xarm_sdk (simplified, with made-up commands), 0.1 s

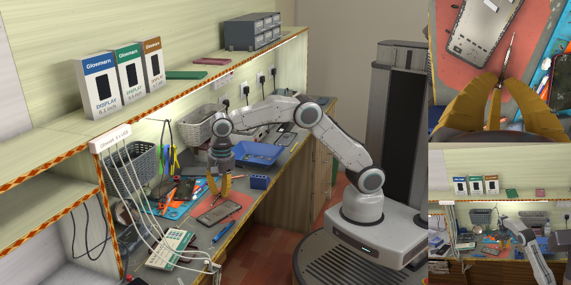R 503 -239 11, 6 -3 -100, 82 -57 7, 15. Camera 1126 675 682, -51 -76 -40, -81 58 -8
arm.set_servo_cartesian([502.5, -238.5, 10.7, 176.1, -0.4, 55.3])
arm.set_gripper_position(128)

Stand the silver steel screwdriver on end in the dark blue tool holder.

arm.set_servo_cartesian([502.5, -238.5, 8.1, 176.1, -0.3, 55.3])
arm.set_gripper_position(114)
